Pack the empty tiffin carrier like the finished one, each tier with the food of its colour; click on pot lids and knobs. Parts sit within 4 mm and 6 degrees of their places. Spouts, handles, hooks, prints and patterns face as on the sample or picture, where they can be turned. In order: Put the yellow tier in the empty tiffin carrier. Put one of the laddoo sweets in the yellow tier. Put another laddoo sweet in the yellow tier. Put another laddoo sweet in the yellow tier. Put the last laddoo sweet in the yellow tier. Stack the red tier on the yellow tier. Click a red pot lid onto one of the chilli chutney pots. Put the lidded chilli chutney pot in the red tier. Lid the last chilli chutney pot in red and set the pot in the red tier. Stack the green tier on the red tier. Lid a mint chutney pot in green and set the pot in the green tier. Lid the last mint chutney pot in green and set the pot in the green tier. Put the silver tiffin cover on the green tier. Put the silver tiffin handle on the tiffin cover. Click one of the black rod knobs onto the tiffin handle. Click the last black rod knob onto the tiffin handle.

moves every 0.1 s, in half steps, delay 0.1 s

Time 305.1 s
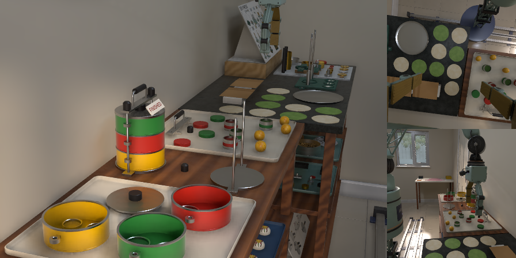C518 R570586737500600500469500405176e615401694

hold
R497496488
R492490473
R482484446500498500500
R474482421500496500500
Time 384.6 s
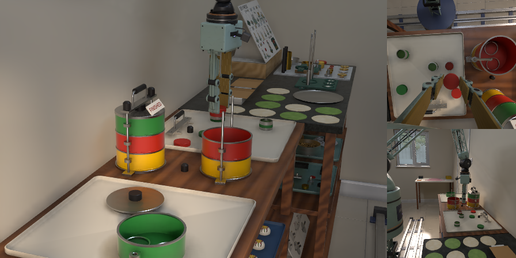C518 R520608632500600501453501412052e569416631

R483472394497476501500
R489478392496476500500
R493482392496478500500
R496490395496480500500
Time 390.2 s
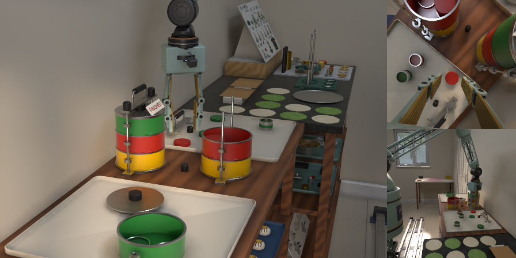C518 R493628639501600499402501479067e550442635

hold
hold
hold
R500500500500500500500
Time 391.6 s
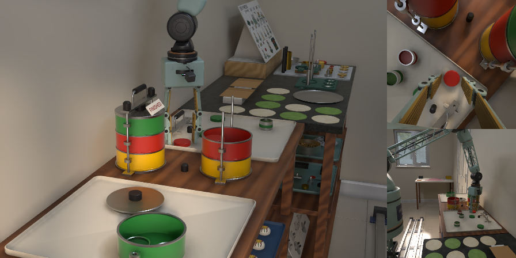C518 R493638640500600500402500479067e546448636

R500500500500500500476
hold
hold
hold
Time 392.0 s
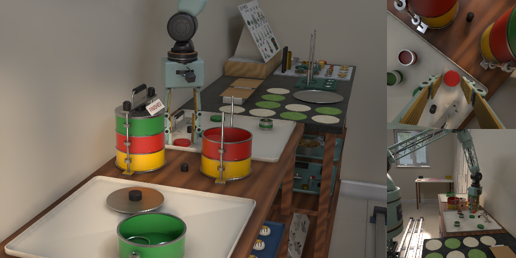C518 R493638640500600500402500479053e546448636

hold
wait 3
R504484500500498500500
R511466500500494500500
R526448501500484500500
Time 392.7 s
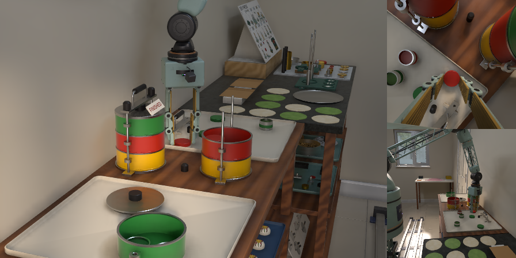C518 R493637640500600500402500479052e547447636

R539446500500474500500
R551446498499468497500
R558448497499466497500
R566456494500466496500
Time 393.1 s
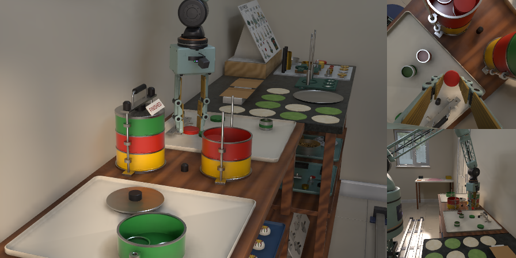C518 R502624640498600500408499460052e556432635

R571464492500466496500
R568476489500468496500
R565486487499472497500
R551502488501480498500
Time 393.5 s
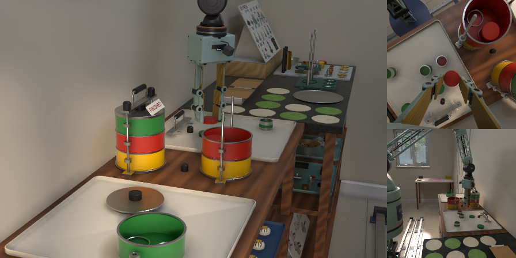C518 R516618638499600500421499439052e563423634

R536512492502488496500
R517512497
hold
R501500498498500499500
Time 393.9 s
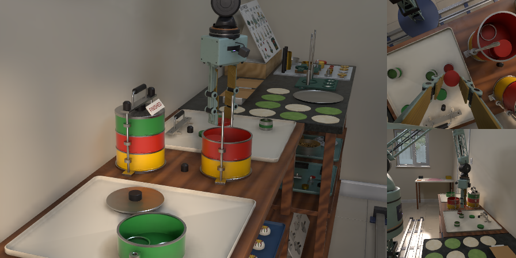C518 R523619637500600501425500433052e563424633

hold
R500500500
hold
hold
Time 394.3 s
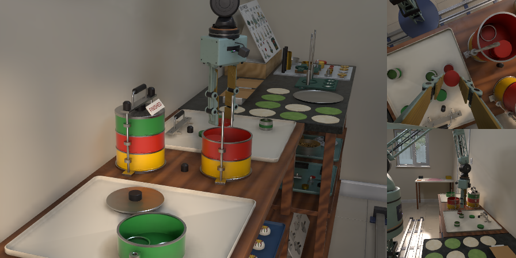C518 R523619637500600500425500433052e563424634

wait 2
R512512497
R525526493
R529540493
R527542494
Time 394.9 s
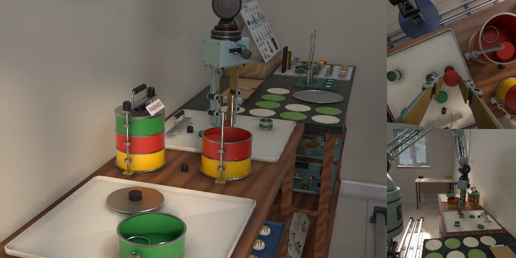C518 R525622636500600500425500433052e562425633

R517540497
R507532499
R502522501
R500520500
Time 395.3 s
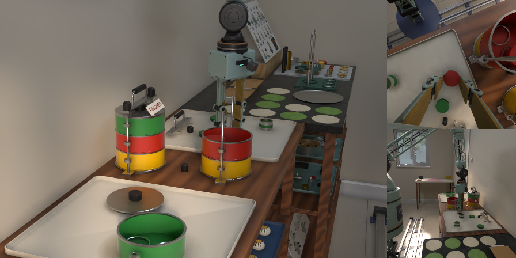C518 R529630635500600500425500433052e558431633

R500520500
R498518499
R500516500
hold
